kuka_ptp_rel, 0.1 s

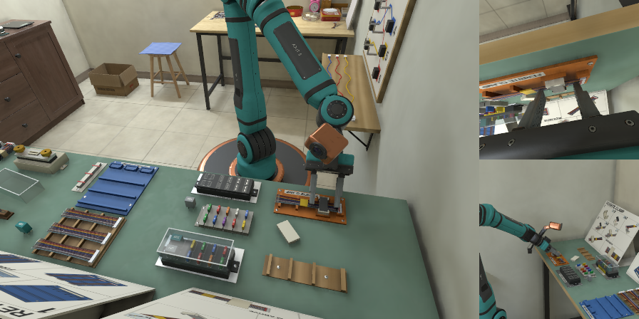R joints -26 -16 138 -65 36 91, 557 113 31, 73 -23 -64, 30 95 0, 48. Camera 984 -106 560, -75 2 -66, 7 100 -4

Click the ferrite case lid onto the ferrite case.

PTP_REL {A1 0.08, A2 -0.27, A3 -0.25, A4 0.62, A5 0.16, A6 -0.83}
